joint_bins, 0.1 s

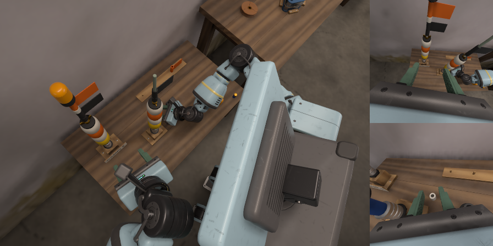R joints 108 44 -122 109 -6 -56 -68, 570 -205 675, 81 12 -57, 14 -99 -1, 36. L joints 128 35 -52 123 77 -100 -124, 482 101 1127, 63 -31 -71, -44 -90 0, 60. Torso joints 328. Base. Camera 390 144 1698, 3 -33 -94, -89 -44 13

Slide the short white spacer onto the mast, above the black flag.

127 127 128 126 128 128 129 83 128 128 128 128 128 128 128 140 128 128 128 128
